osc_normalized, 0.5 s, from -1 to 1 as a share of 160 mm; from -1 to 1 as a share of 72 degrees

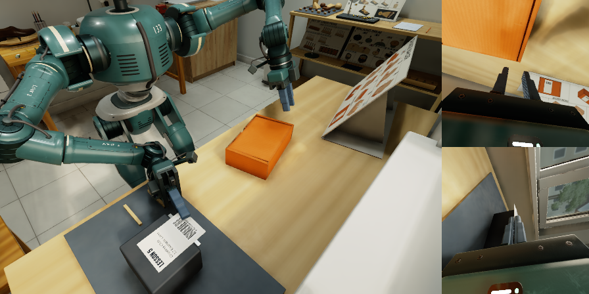R 596 -206 885, 98 -21 -5, 5 -1 100, 0. L 523 253 940, 34 8 -94, -28 96 -2, 30. Base. Camera 887 -353 1339, -57 51 -64, 67 74 -1

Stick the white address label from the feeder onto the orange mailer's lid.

[-0.004, 0.181, 0.253, 0.000, 0.024, 0.062, 1.00, 0.000, 0.000, 0.000, 0.000, 0.000, 0.000, 0.46, 0.000, 0.000, 0.000]
